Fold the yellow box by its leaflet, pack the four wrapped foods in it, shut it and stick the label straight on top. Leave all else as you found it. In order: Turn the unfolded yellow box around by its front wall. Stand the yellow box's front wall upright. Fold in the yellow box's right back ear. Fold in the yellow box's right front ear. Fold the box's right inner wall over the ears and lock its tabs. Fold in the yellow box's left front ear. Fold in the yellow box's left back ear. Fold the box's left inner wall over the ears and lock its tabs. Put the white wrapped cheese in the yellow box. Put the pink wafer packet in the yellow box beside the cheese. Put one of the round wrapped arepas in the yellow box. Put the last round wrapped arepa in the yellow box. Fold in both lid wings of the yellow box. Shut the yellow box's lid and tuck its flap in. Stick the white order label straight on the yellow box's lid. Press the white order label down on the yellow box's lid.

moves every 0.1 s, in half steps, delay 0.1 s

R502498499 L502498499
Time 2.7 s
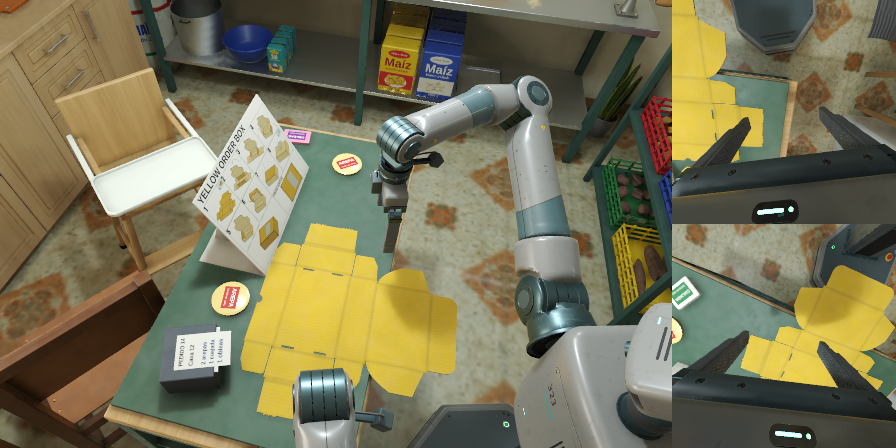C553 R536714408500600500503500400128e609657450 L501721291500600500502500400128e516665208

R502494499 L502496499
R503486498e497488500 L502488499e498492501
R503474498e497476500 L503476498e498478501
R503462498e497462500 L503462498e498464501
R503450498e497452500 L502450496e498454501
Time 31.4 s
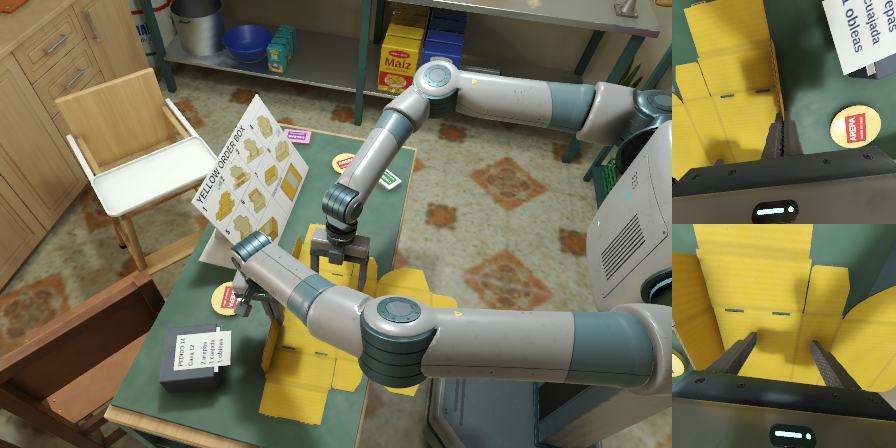C553 R509749386501596473594490467100e564655463 L474746363509600498402510518003e527648310

R514420530474556461500e523492550 Le498498507
R510414524474552463497e519494545 L504502501500504502500
R508416525474550461500e524498546 L518500514500522500500
R506416525472548462500e526500547 L536498528500542500500
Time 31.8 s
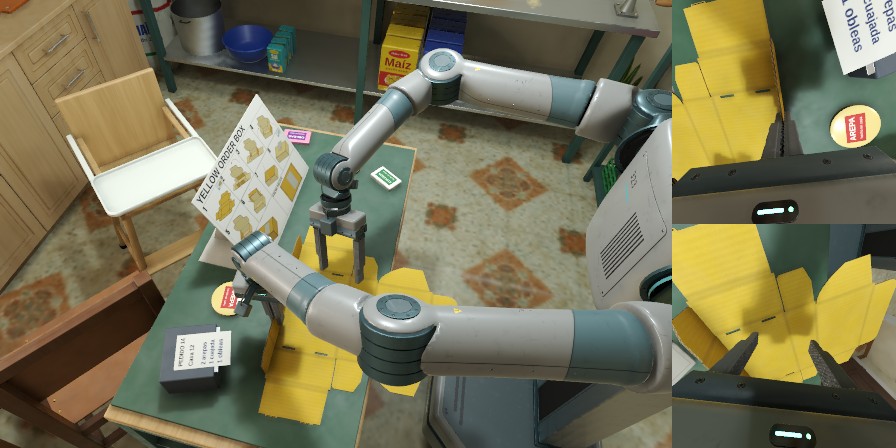C553 R511735391510590457574464443094e568653473 L474746363509600498403509521003e527647309

R506414525472548462500e526500545 L553498540500558500500
R507414527472546462495e525504543 L560498543500562500500
R507416529471546460500e525506541 L567498543500564500500
R506418532469544460497 L572498542500564500500
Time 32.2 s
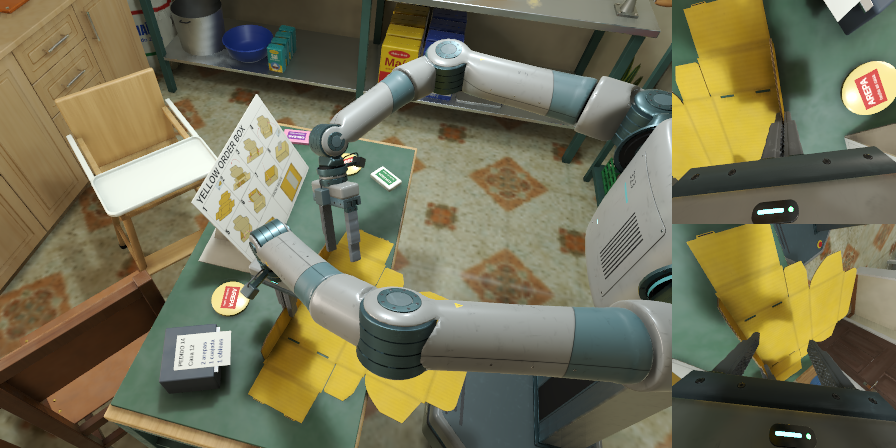C553 R511720396515578439545440434089e573652481 L484746370508600495416509553003e527644311

R505426538469542458500 L576498541500564500500
R505434546467540459497 L581500542500562500500
R506446556467540459500 L581500542500562500500
R504456565465540459497e548556550 L579500542500562500500e502492524
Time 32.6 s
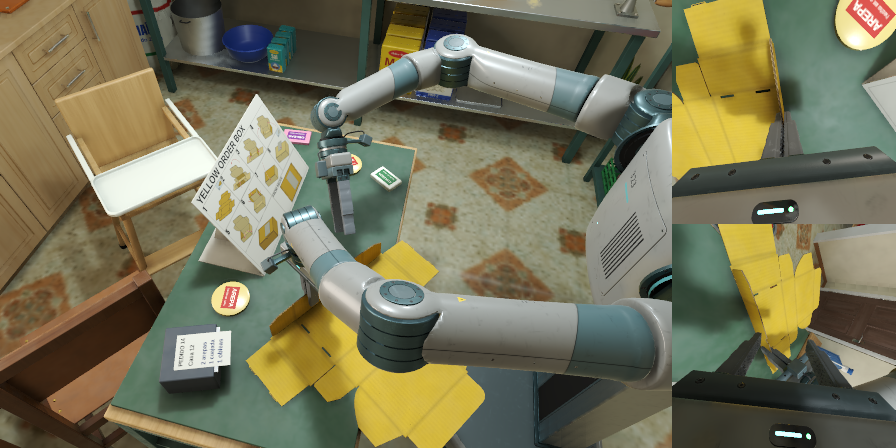C553 R512709404515561422512421440083e580655490 L497746378505600493441509580003e527642312

R505466575463540460500e553576548 L576500541500564500500e503490528
R505474583461538460497e556590542 L574500541500564500500e506492532
R505478592461536458500e558596533 L572500540500564500500e506496532
R503480594459534461496e556594525 L567500537500562500500e503500530
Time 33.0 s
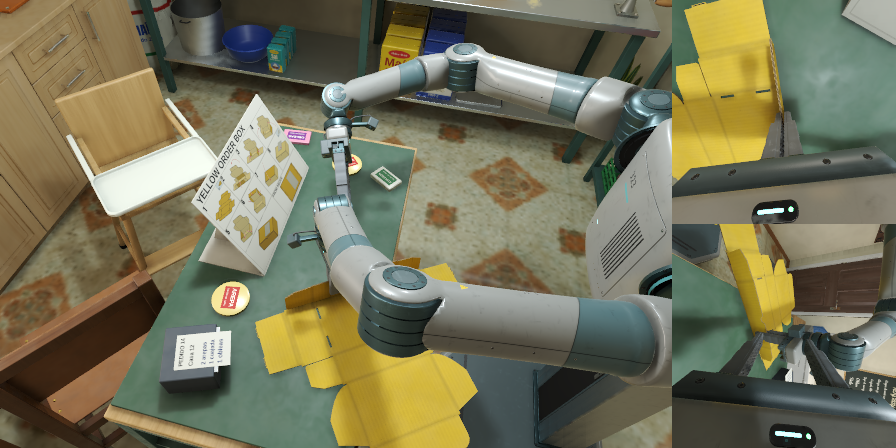C553 R512703418507540408479411460077e590668499 L509746385502600491476509597003e527639317

R502480597457532461500e556592517 L563500536502562500500e503502530
R502478598455532462497e552588512 L558500535502562500500e505502530
R501476603453530462500e552588503 L553498532502562500500
R503478600454528466500e547584497 L553498530500562500500
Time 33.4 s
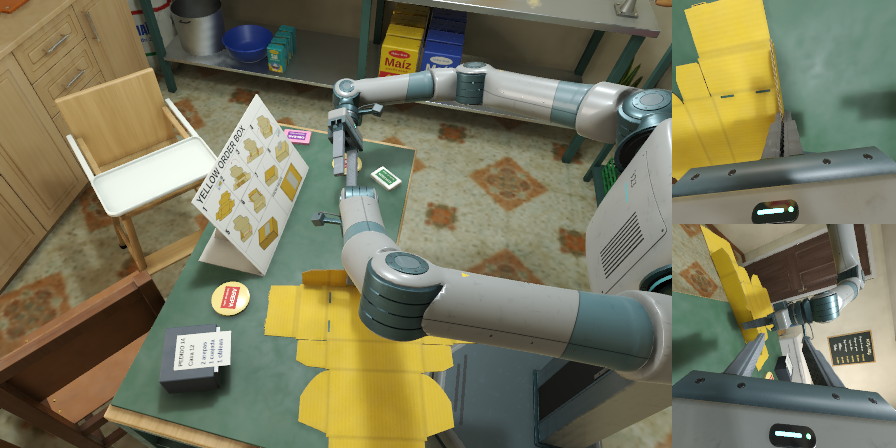C553 R512700435495514401453412490070e601683503 L519746391499600491513509599003e528638322

R502484572466518478500e529560491 L552498526500564500500
R502492534e510532489 L551496522500562500500
R501494504493502498500 L550488516500562500500
L544472512500556500500
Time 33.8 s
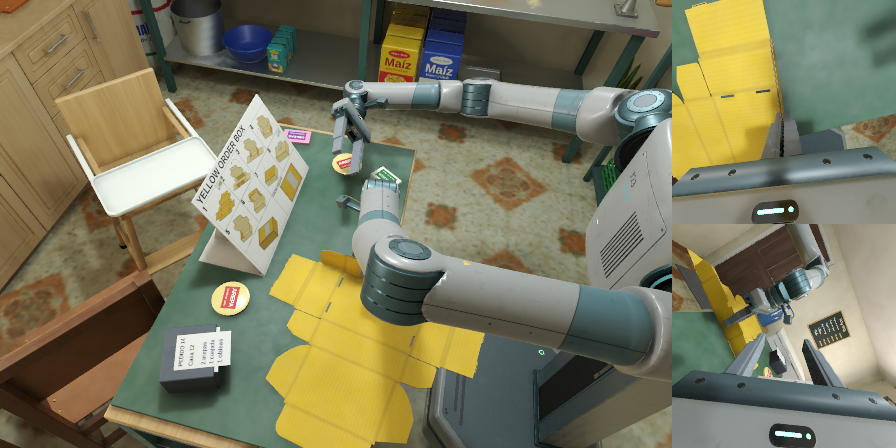C553 R512698445487500401445417507070e606691503 L528745396495600492548509587003e529637326

L535434508495540503500
L522396507489520507500e515426519
L514368505488506509500e521410526
L509362502486502510500e526402522
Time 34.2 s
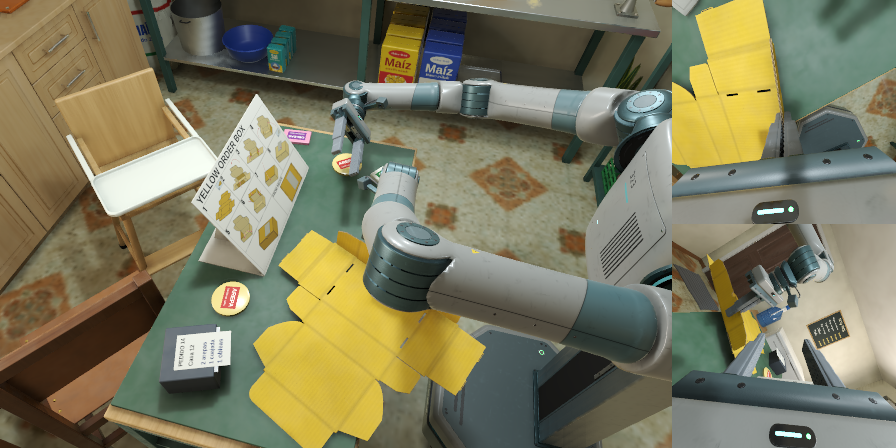C553 R512698445487500401445417507070e606691503 L533731397490599489563515577003e531626329

L508362500486502510500e530404521
L506362500486504512500
L509360502486506512500
L511360501485508512500e541414523
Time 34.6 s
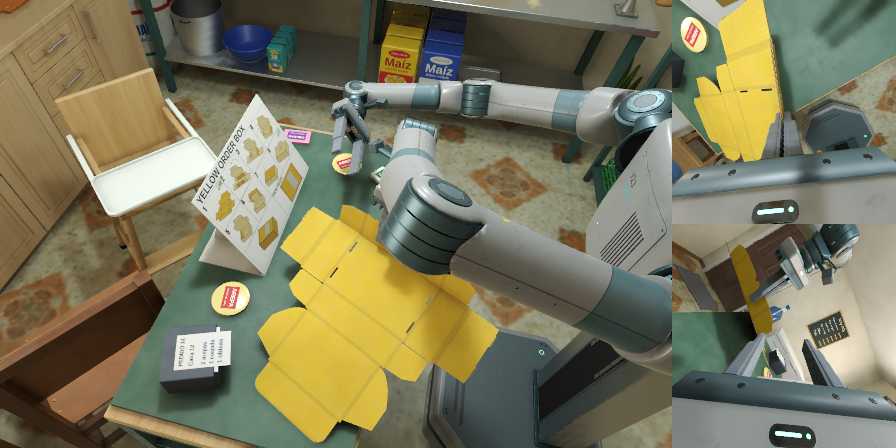C553 R512698445487500401445417507070e606691503 L534707398484597482563525574003e537609332

L515364502485512514500e546416526
L522372505484520517500e548418527
L531390507484534518500e548428525
L538410505484546518500e545436524
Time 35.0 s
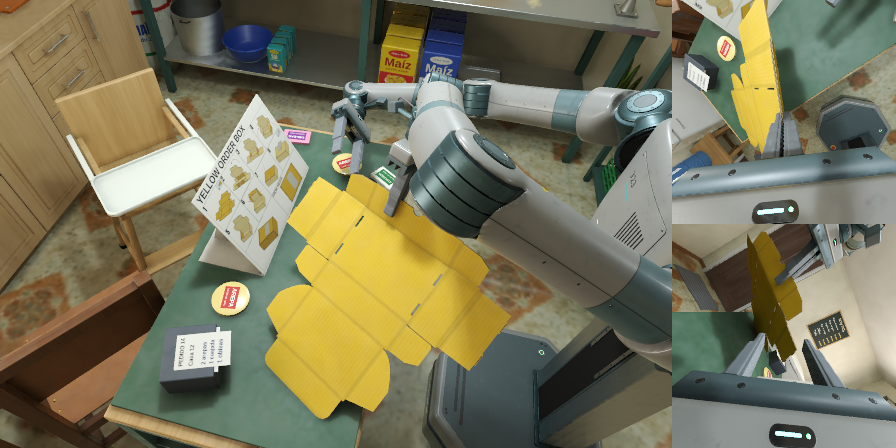C553 R512698445488500401445417507070e606691503 L537685399473593476568537564003e545594335

L544436503486554518500e539448517
L544454501488558517500e533456510
L543476497490558517500
R501498498 L542488494492560517500
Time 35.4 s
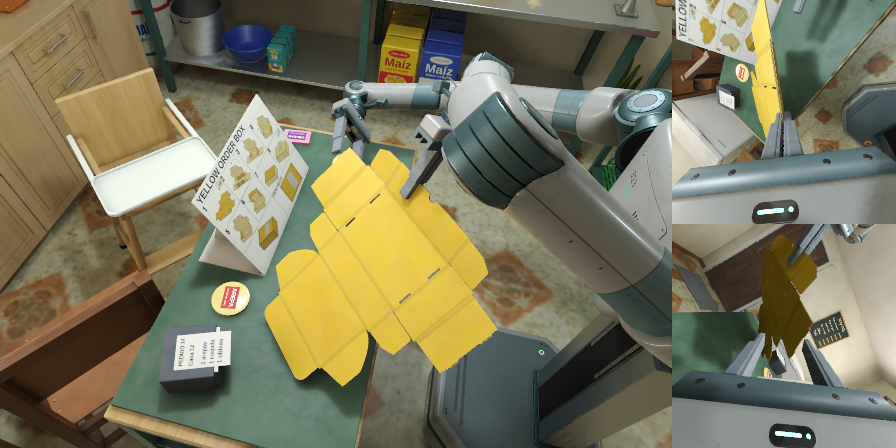C553 R512698445488500401445417507070e606691502 L544676400455587482580548535003e551585337

L541498490494558516500
R505502495 L538500486496558516500
R518526475e514536488 L535500483496558517500
R532550457e528566479 L532500481498556517500
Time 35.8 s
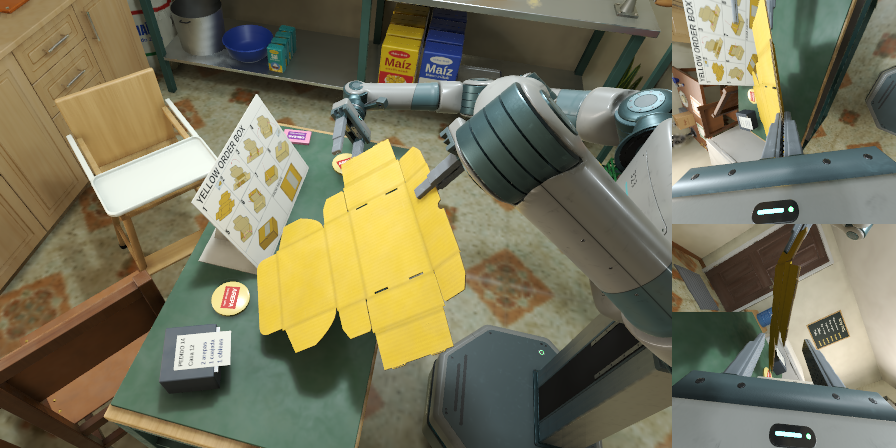C553 R513699444488500401445417507070e606692502 L550676398443582498582557505003e552582333

R531550459e527566477 L523500486497540511500
L514498490
R506506492
hold
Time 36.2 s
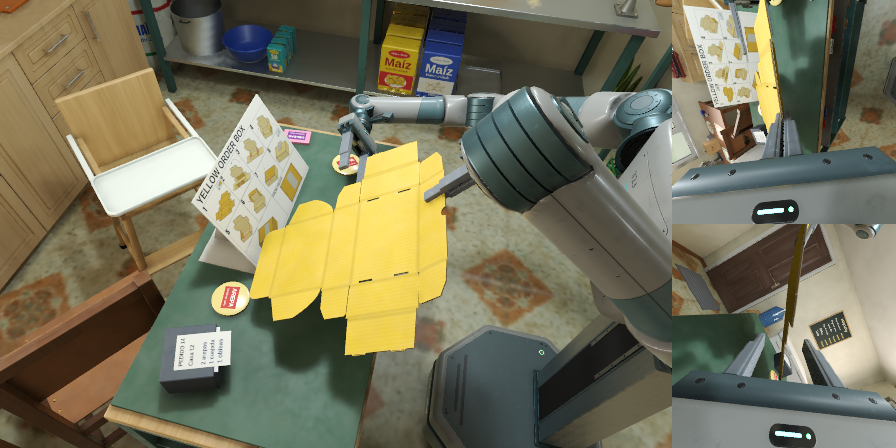C553 R517705439487500401445417507070e610700500 L553676397439579507579561490003e553581331

L500498498500500502500
hold
hold
hold
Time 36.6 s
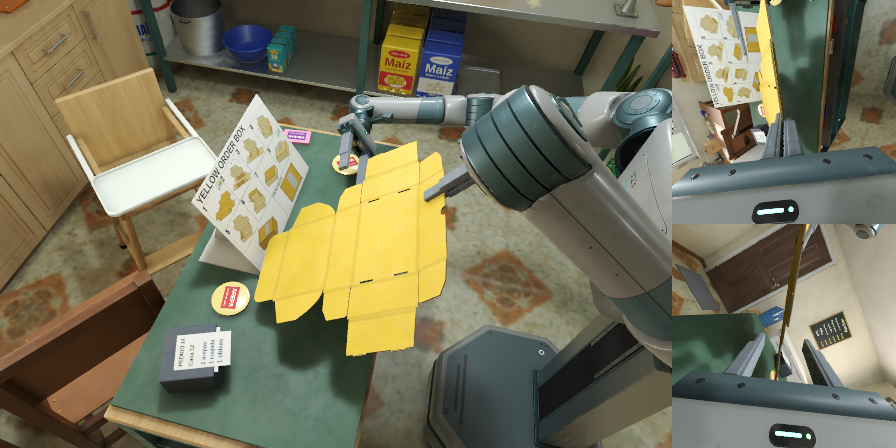C553 R517706439487500401445417507070e610700500 L553676397439579507578561490003e553581331

hold
L503498495500500502500
R503496495
L505496495
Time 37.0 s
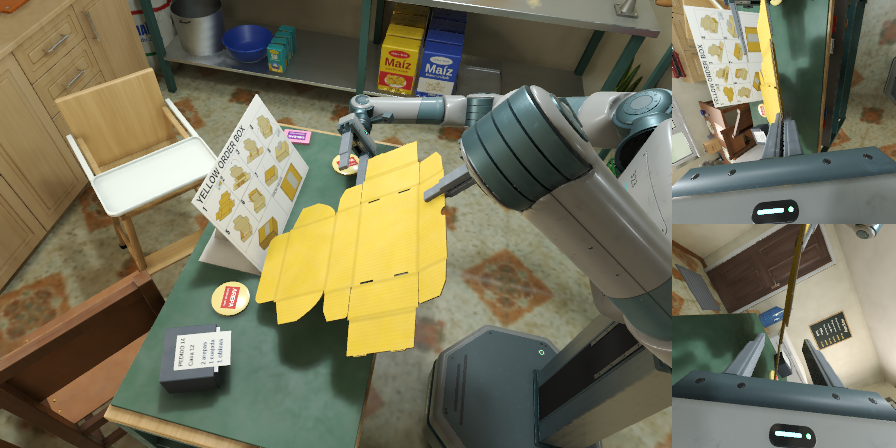C553 R517706439487500401445417507070e610700500 L553676397439579507578562490003e553581331

L503496495
hold
hold
R497500466500500500485
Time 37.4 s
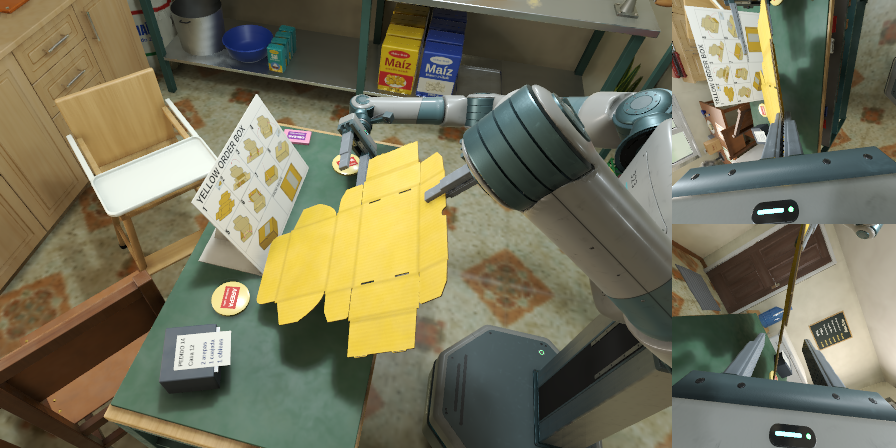C553 R517705439487500401445417507070e610700500 L553676397439579508578562490003e553581331

R494500435501500498470
R493502407
R493500409
R496500435500500498500
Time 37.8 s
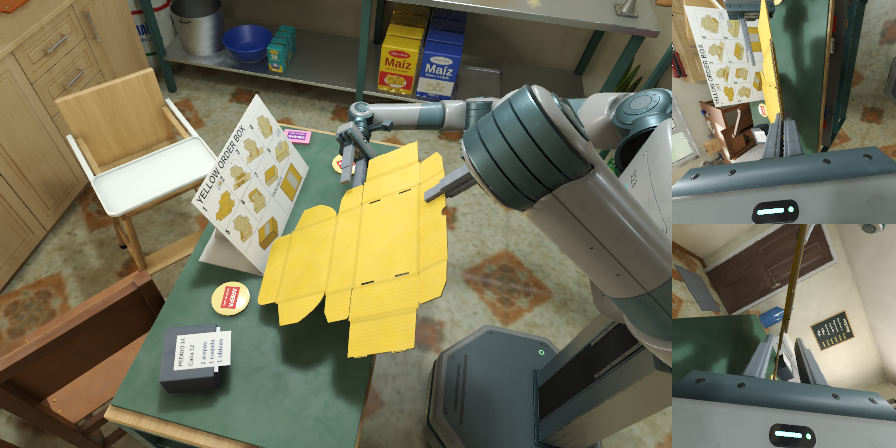C553 R515706426488501401444418506040e609703497 L553676396439579507578562490003e553581330

R499498465500502498460
hold
hold
hold
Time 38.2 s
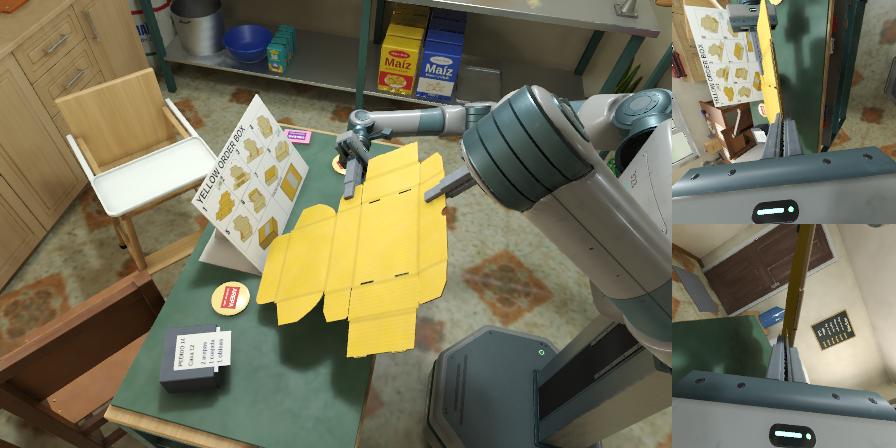C553 R515706422487500401443418507002e609704496 L553676397439579507578562490003e553581331

R501498498501500504500
R497492497503500522500
R495486497506500542500
R494480500508500558500e487502489
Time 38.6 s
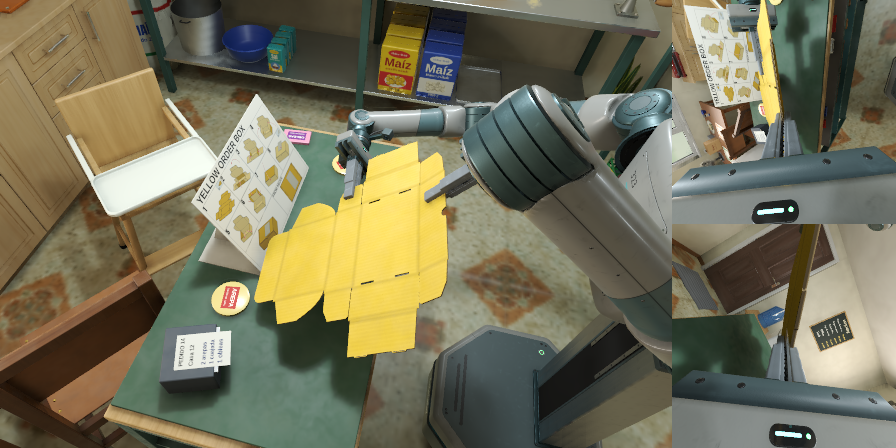C553 R514705423487500401451413506002e608705495 L553676397439579507578562490003e553581331

R496480499508500564500e487502489
R498478499508500566500
R499478496508498566500
R501478496510498565500
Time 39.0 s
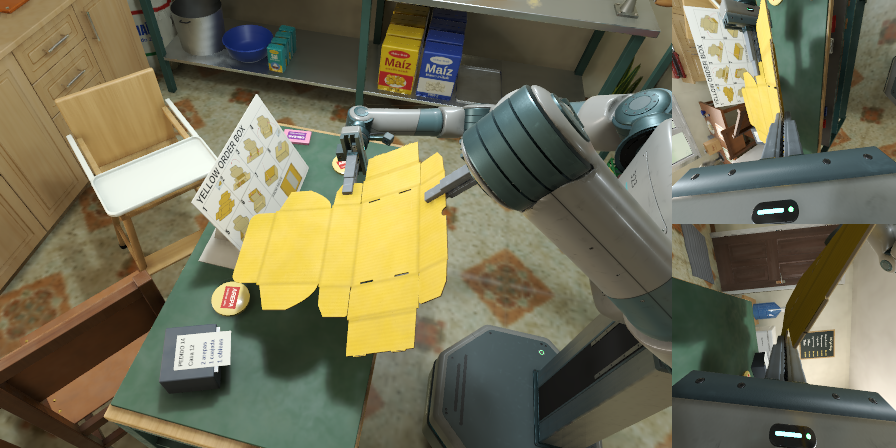C553 R513702423486500401486401502002e608706494 L553676397439579507578561489003e553581331

R503478495510498565500
R505478497510498565500 L501498498502500501500
R507478496508498566500
R509478496509498568500
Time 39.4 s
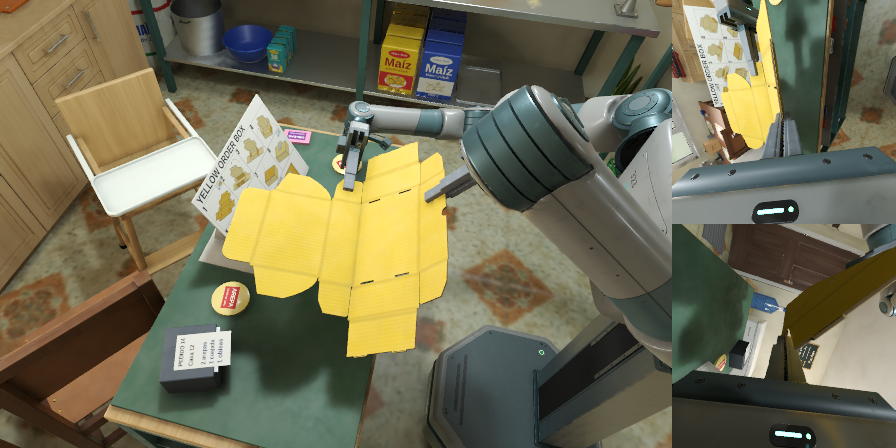C553 R513698423487500401524403496002e607707492 L553676397439579508578561490003e553581331

R511478495508498566500e498508490
R514480497508498566500e500506494
R516480496508498566500
R517482496508498566500
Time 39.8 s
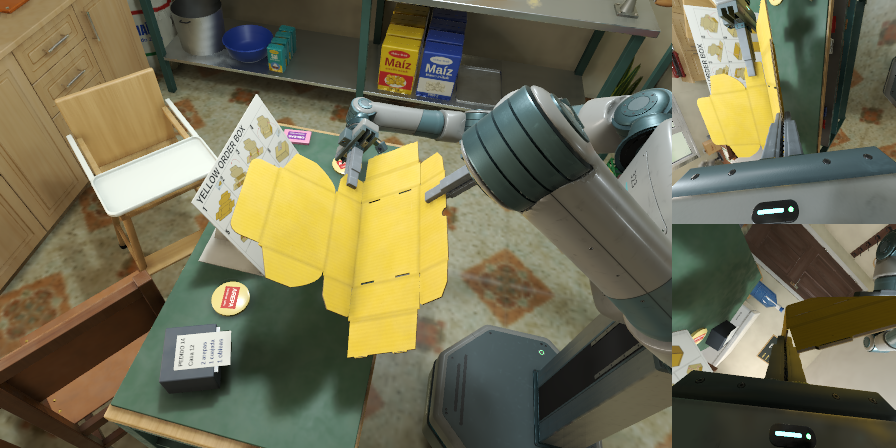C553 R515695423487500401559419492002e608709491 L553676397439579508578561490003e553581330

R517484494510498565500
R519484493510498565500
R521486495508498566500
R521488495508498564500
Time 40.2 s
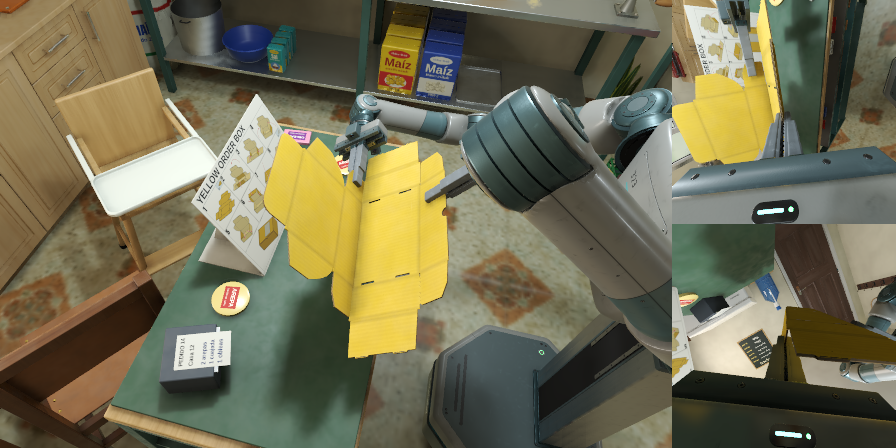C553 R518693422487500401585448488002e610712490 L553676396439579508579561490003e553581330

R521490495508498564500e506514492
R523492494510498564500
R523494494510500564500
R523496494510498565500
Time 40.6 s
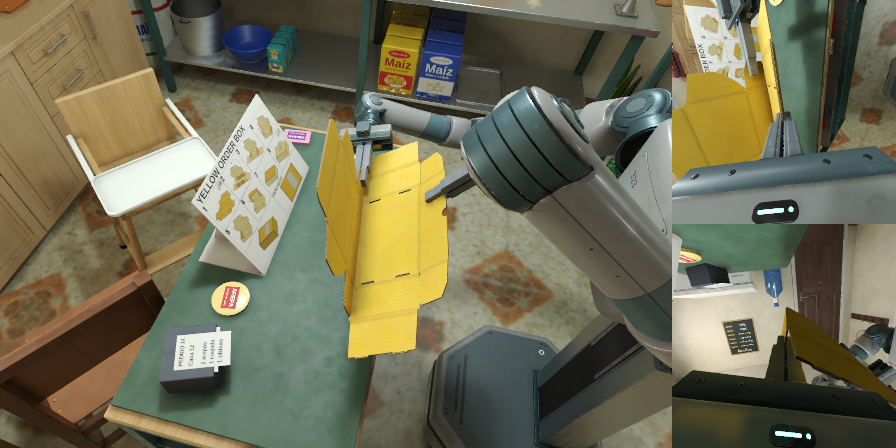C553 R521691422487500401598484487002e612715489 L553676397439579508579561490003e553581330

R523498492509498562500
R517498494507498544500
R509498496503500520500
R499498496499498486500
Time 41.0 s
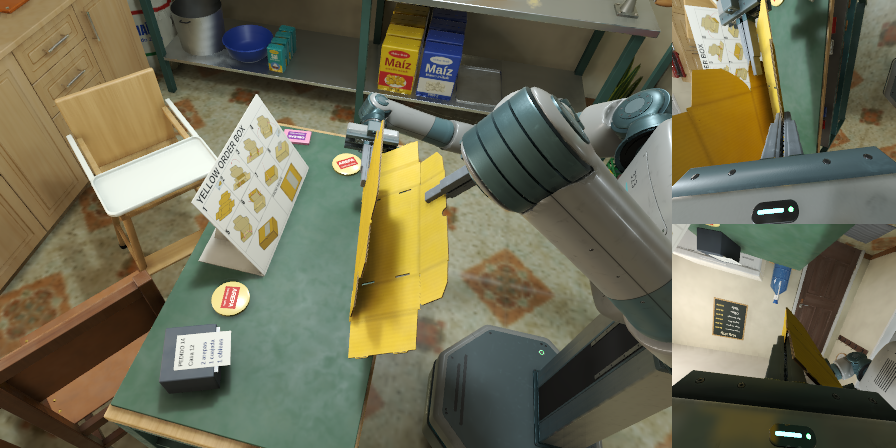C553 R524691421487500401598511487002e614718487 L553676396439579508578561490003e553581330

R489498499496498460500
R483500498494498444500
R481500499495500437511
R484502500495500437500e485474514
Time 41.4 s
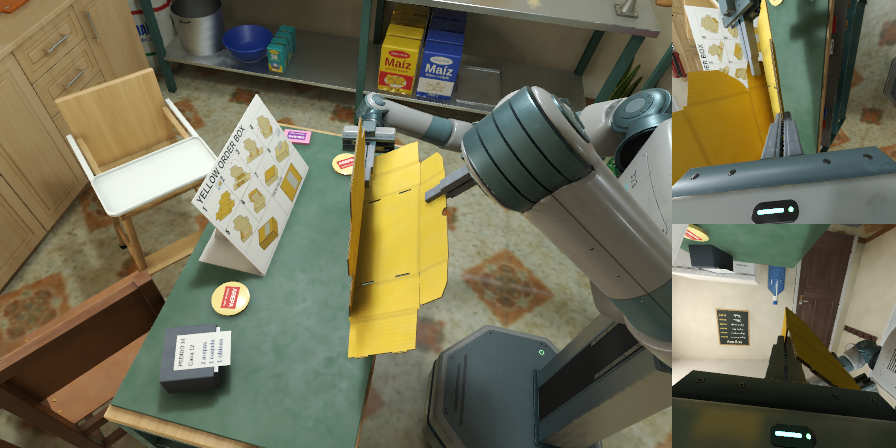C553 R521692422487500401598484488010e611716488 L553676397439579508578561490003e553581330

R484504502495500437521e485474514
R484506504493500438500e487476514
R484508504493500438519
R484508504493500438500
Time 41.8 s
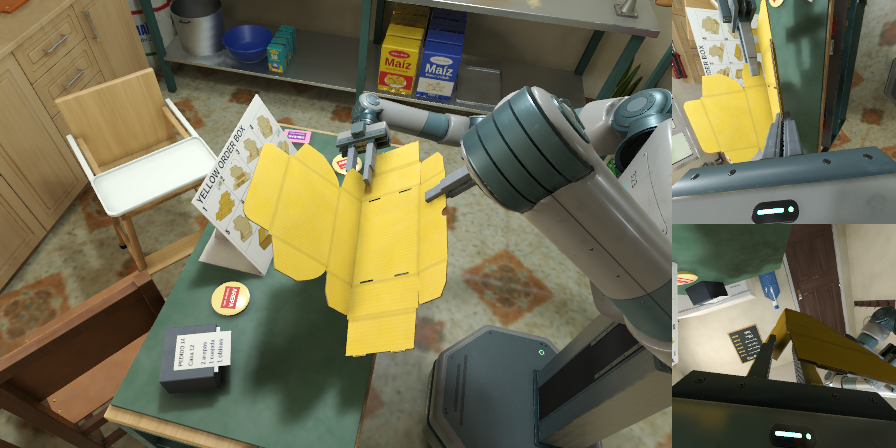C553 R518693422487500401585449489050e610712490 L553676397439579508578562490003e553581330

R486510510496500443500
R493512539511500470500
R498522573528498503491 L500498498
R495536594542496527500 L494496501498502500500
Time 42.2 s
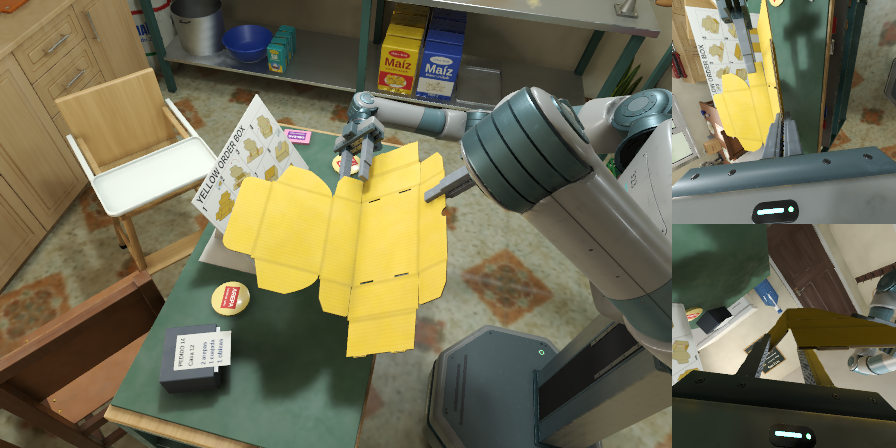C553 R516696428488507401572432487041e608707493 L553676397439579508578562490003e553581330

R489554596546494536479 L487504507498504500500
R479578580548496535500e482454519 L482540511499504496500
R471596563551496537480e484466510 L478584512499506490500
R469610547550498535500e489480505 L476616510499506486500
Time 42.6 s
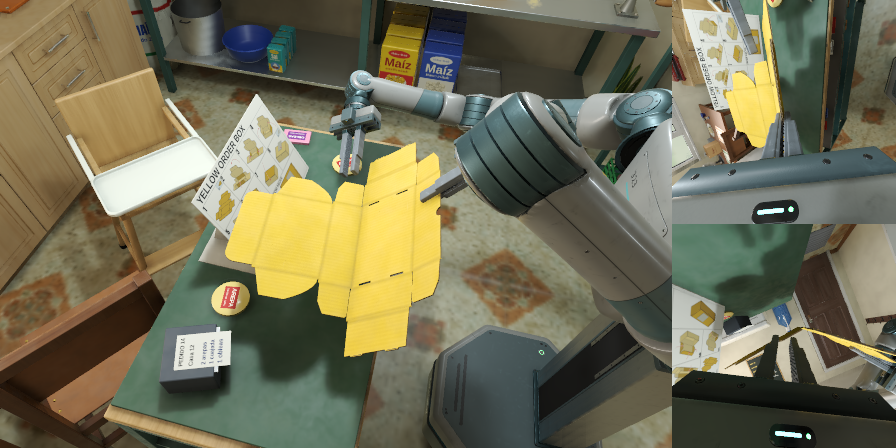C553 R513708443487531406585454473000e606699497 L550682399441580509579559488003e549586331

R469614541550498535500 L474626513499506486500
R479616530550498535500 L476626510499506486500
R486612520550498535500 L478626512498506484500
R487608514550498533500 L480626511496506484500
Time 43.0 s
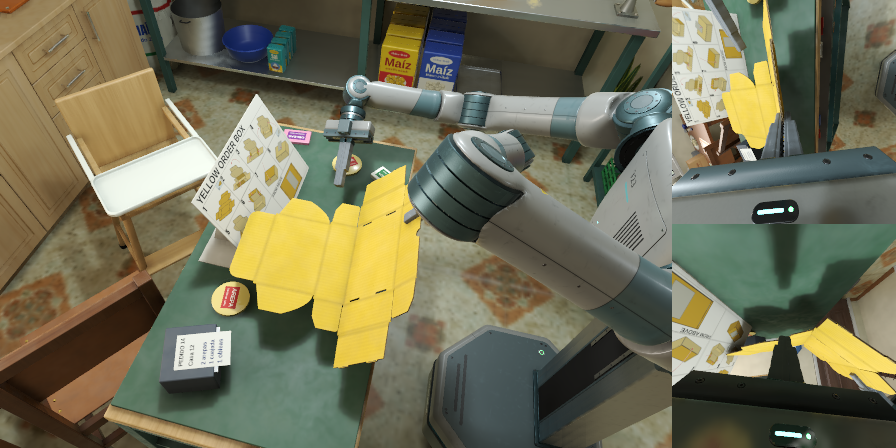C553 R508728449480553418592482465000e607700498 L546704401450586510584551484003e540602334

R476600512547498529500 L478626512496506484500
R463590518542498529500 L476626512497506486500
R457580519537500526500 L476626512498506484500
R464552521527502518500 L476626512496506484500
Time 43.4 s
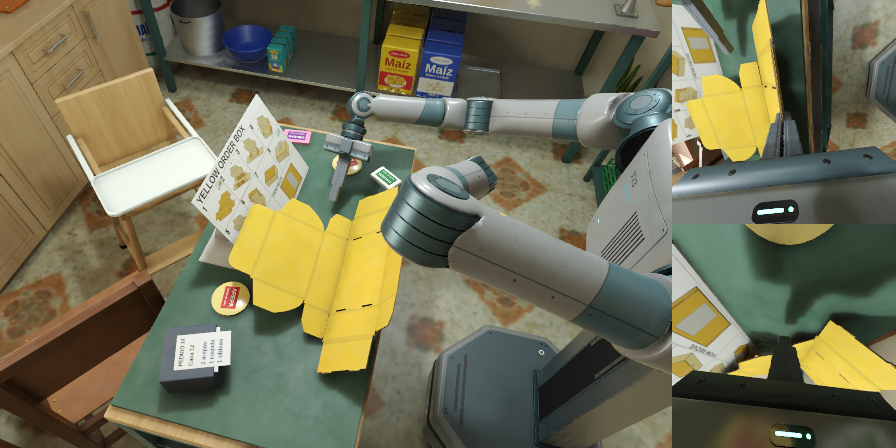C553 R503744452470568433593507465000e609703497 L541726404458590510588543480003e534619335

R478526520515504509500 L478620512496504484500
R489504515 L485590508496504484500
L492556502496502484500
L498530499496500484500
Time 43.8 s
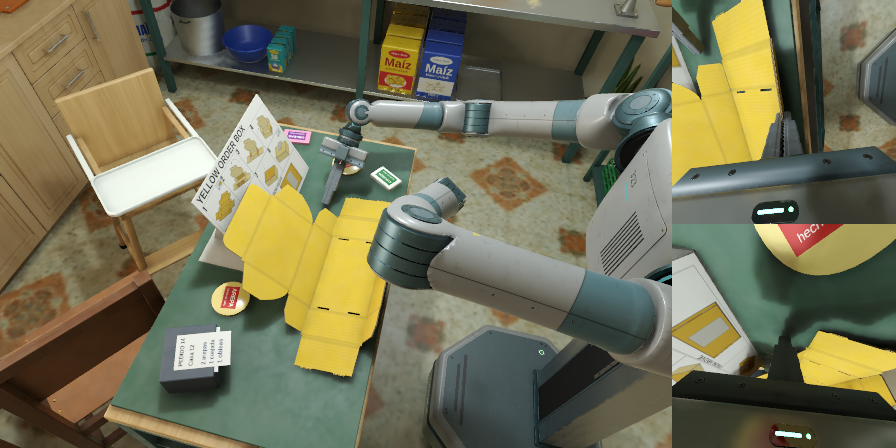C553 R500748455466571438593513464000e608703496 L538743406467594508591534476003e531632335

L498520499496500484500
L500514498497498488500
hold
hold
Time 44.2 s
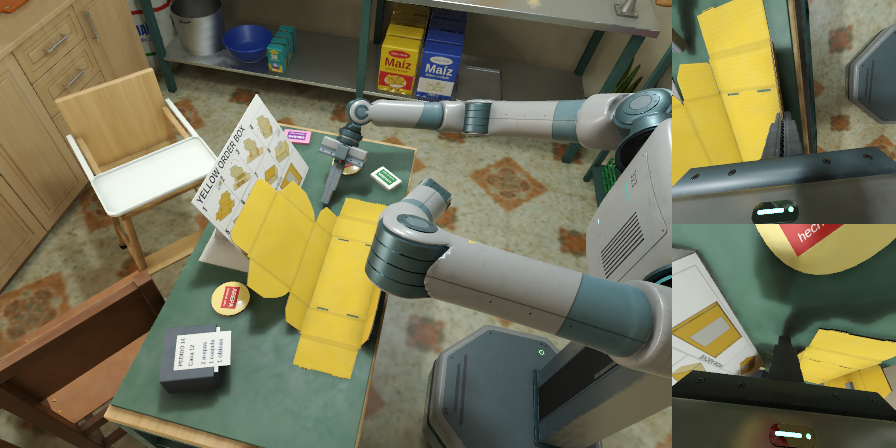C553 R500748455466571438592513464000e608703496 L538746406474596506593526476003e531634334

hold
L501502498500500498537
hold
hold
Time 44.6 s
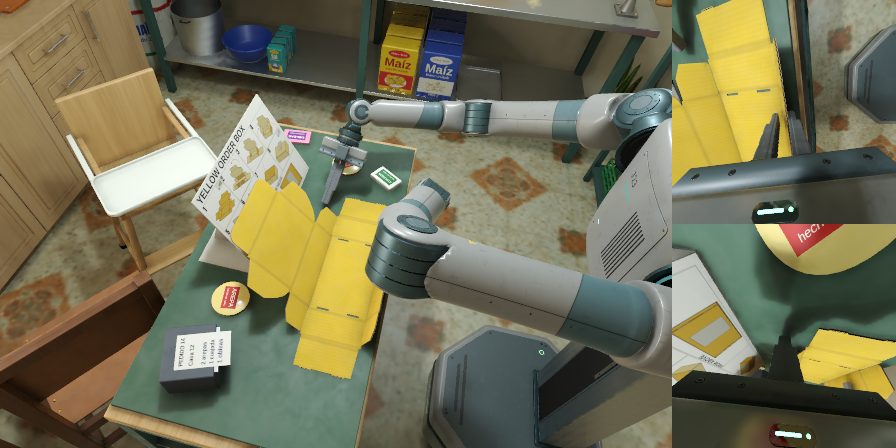C553 R500748455466571438593513464000e608703496 L538746406475597506594526476040e531635334

hold
L505490497500500502500
L517456494502500508500
L531422490505496513500
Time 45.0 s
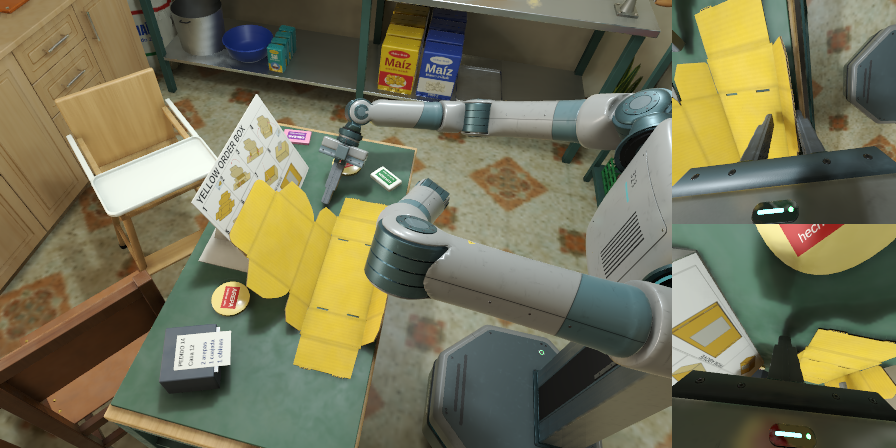C553 R500748455466571438593513464000e608703496 L538745405474596506593527476040e531634334

L532410481512480515500
L527424475517458512500
L513450470524436506500
L505470470529420501500
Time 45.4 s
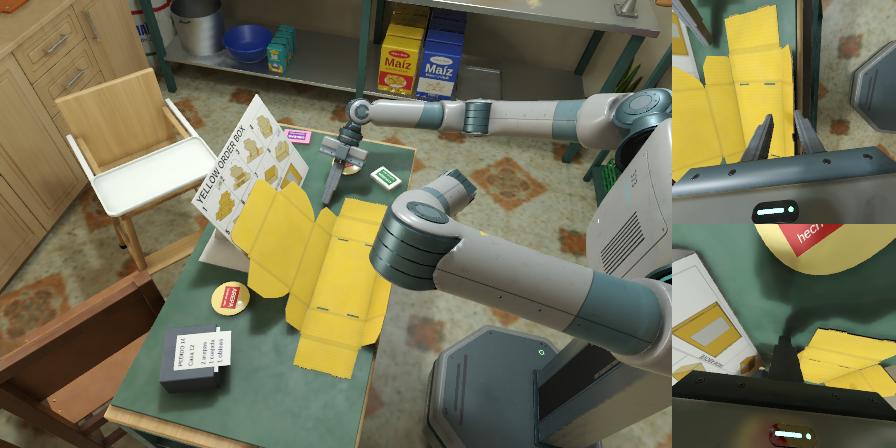C553 R500748455466571438592513464000e608703496 L543731402465593509594535498040e532625332

L498482468534410497500
L498486468536408497500
L497486466539408498500
L498486468539408498500e488532462
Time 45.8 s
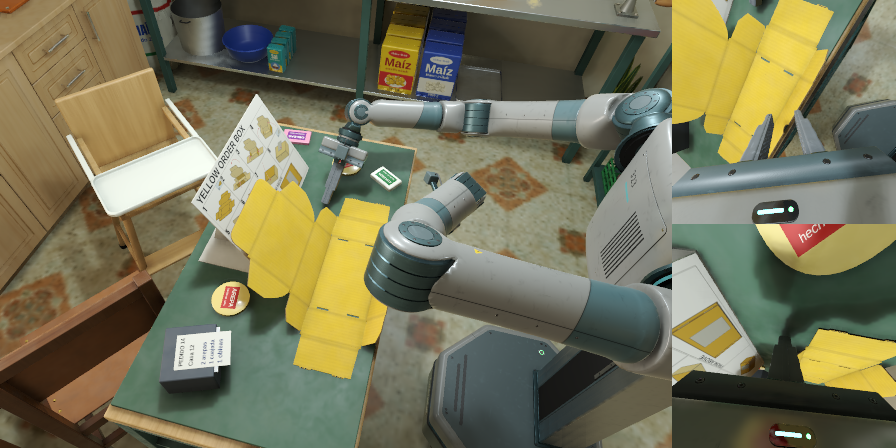C553 R500748455466571438593513464000e608703496 L542729397462592509581528552040e529630325

L498490468539408498500
L496492468541410498500
L498496468543410497500
L496498468543410497500
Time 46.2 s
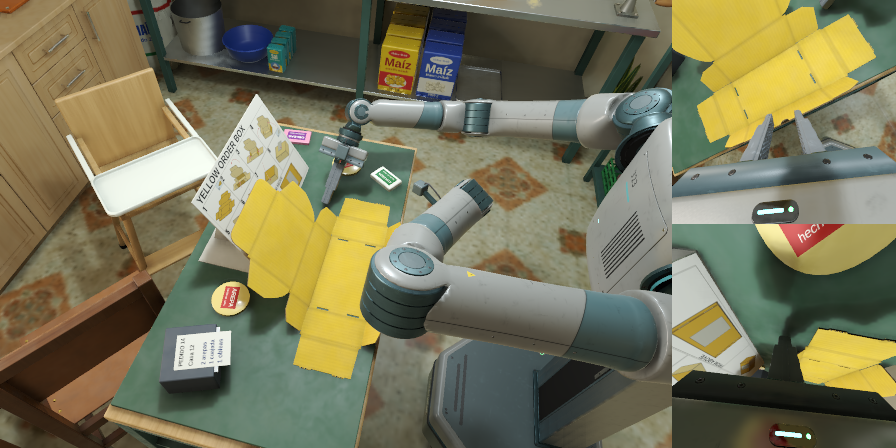C553 R500748455466571438592513464000e608703496 L542727392458590509541510591040e528637318

L498502468544410495500
L498506468544412495500
L498508468547412496500
L498512468547412496500
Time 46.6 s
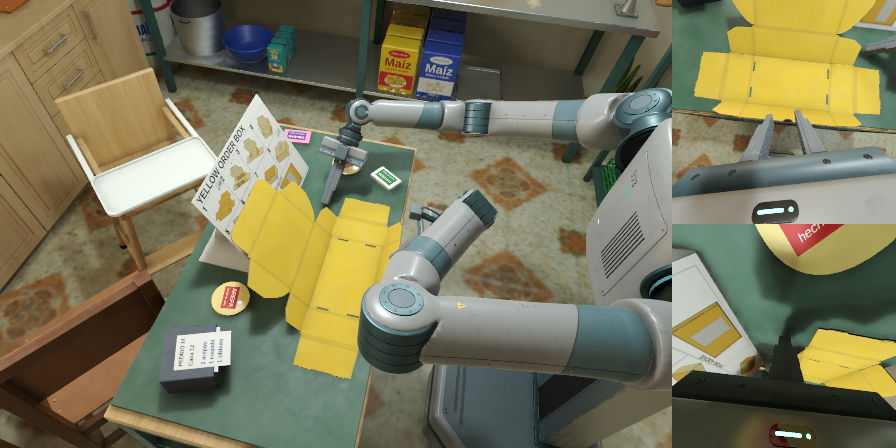C553 R500748455466571438593513464000e608703496 L541728387456589510489484598040e527648310

L498514469546412495500
L497514470546414495500
L498514469548414494500
L498514469548414494500
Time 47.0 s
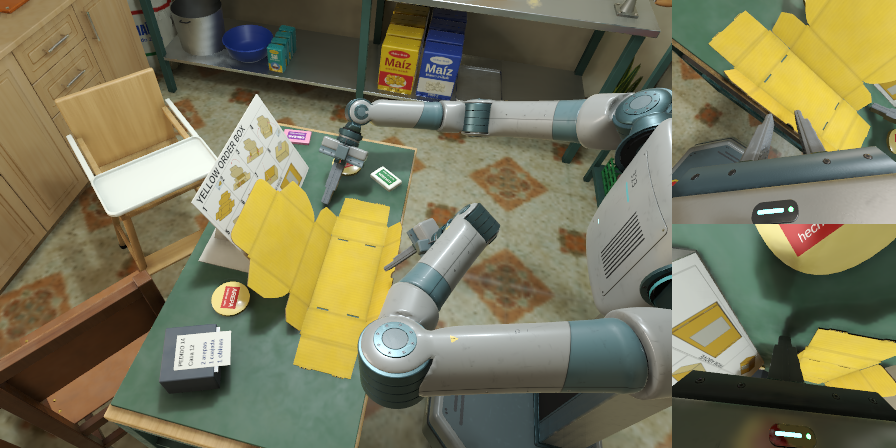C553 R500748455466571438593513464000e608703496 L540731382454588511443461572040e528661303

L498514469550414494500
L499512471548420492500e519570454
L498508478534444496500e514546466
L499502488518470498500
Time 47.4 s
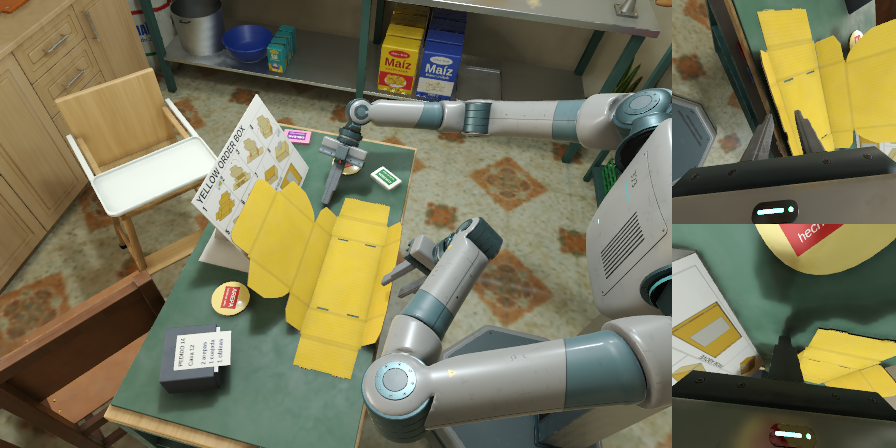C553 R500748455466571438593513464000e608703496 L540733377452587513417450526040e531673295

L501500496
R502498500
hold
hold
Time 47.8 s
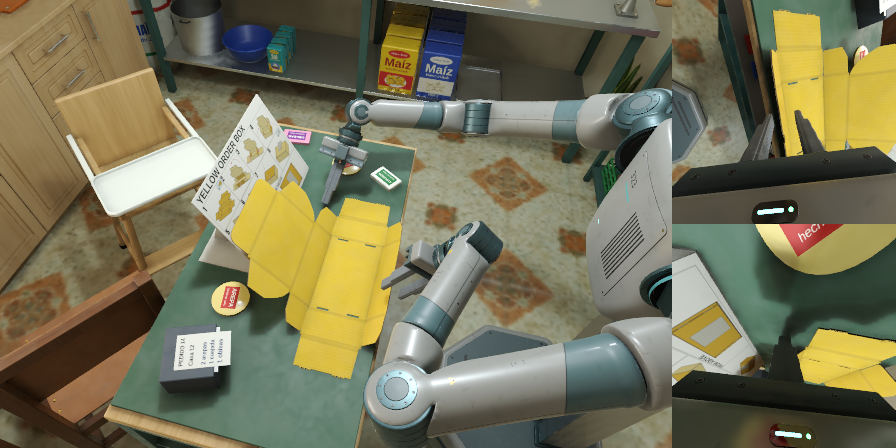C553 R500748455466571438593513464000e608703496 L540733377452587512416450521040e531674295

hold
L497518497503500512497
L493536498506500523492
L487552499506500523500
L480552503504500517494
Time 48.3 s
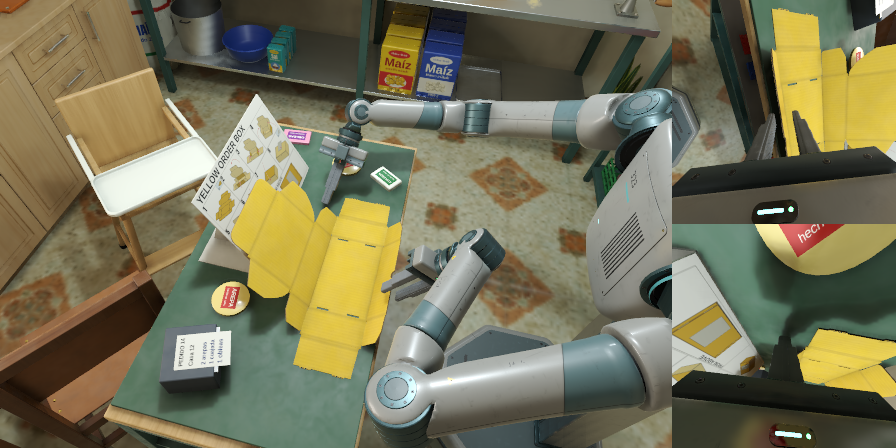C553 R500748455466571438593513464000e608703496 L539738377444581514421442520032e532679295

L470550505
L468546506
L476532504
hold
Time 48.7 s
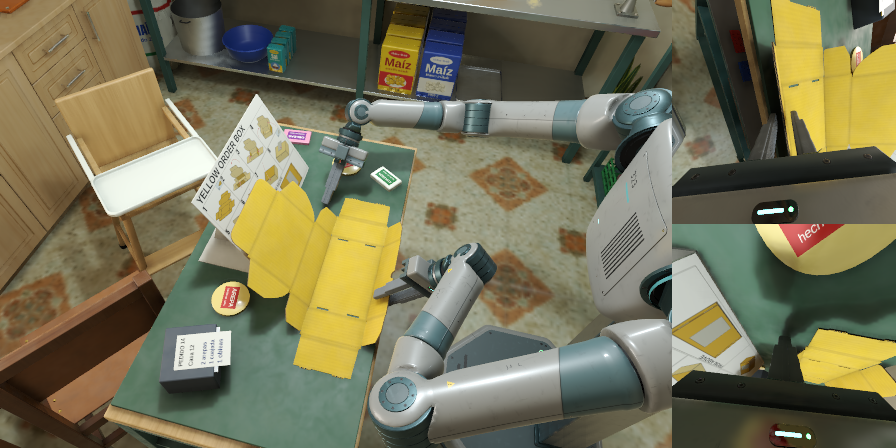C553 R500748455466571438592513464000e608703496 L534747378441579515423439519026e534683294

hold
L501498498
L501498498500500500474
hold
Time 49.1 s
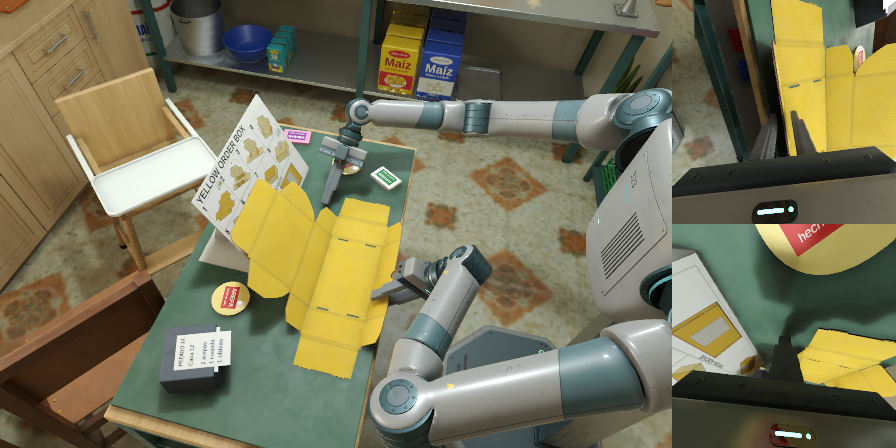C553 R500748455466571438593513464000e608703496 L533747378441579515423439519011e534683294

hold
hold
L501500498500500498500
L500500498497500486500
L498500499493500471500e489464490
